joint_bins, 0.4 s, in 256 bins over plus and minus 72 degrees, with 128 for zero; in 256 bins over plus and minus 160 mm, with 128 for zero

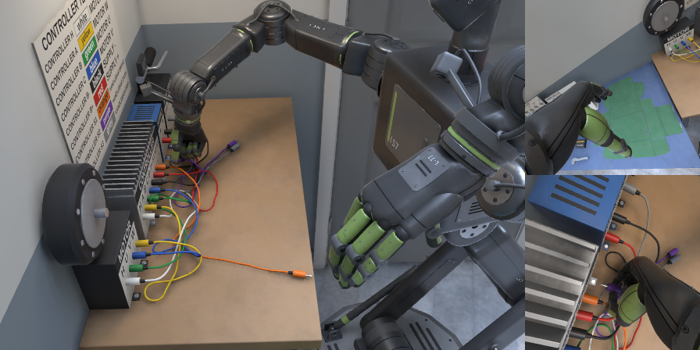R joints 100 57 -111 95 -96 77 -22, 525 -330 901, 39 41 -82, -33 -77 -54, 0, tips 16 36 104, 18 56 108, 7 45 63, -10 43 56, -22 42 51. L joints 23 120 19 117 117 -79 33, 329 333 1232, 0 0 -100, -100 0 0, 96, tips 15 12 123, 21 -106 124, 4 -106 125, -13 -107 122, -28 -104 102. Torso joints 396. Base. Camera 548 653 1634, -19 -76 -63, -97 26 -2

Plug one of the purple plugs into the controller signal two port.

127 126 129 123 129 128 125 0 128 128 128 128 128 128 128 128 128 128 128 128 128 128 128 128 128 128 128 128 128 128 255 128 128 128 128 128 128 128 128 128 128 128 128 128 128 128 128 128 128 128
